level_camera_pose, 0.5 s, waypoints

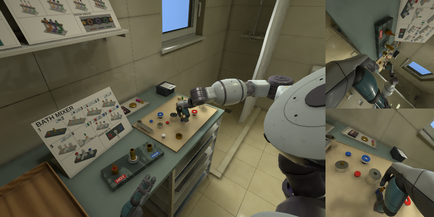R 120 675 878, 0 100 0, -42 0 91, 13, tips 24 34 133, 26 81 135, 9 54 93. L -59 532 334, 51 -52 68, 4 -78 -63, 119, tips 21 14 152, 30 -130 154, 6 -130 154. Base. Camera 1504, -1 56 83, 100 1 0
R530669469500600500458500591013t500500500i500500500m500500500 L485633334551448568504422437119t500500500i500500500m500500500 B500500500

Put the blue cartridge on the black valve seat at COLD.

R530669469500600499458501591006t500506499i500496500 L485633334551447568504422437119 B500499500
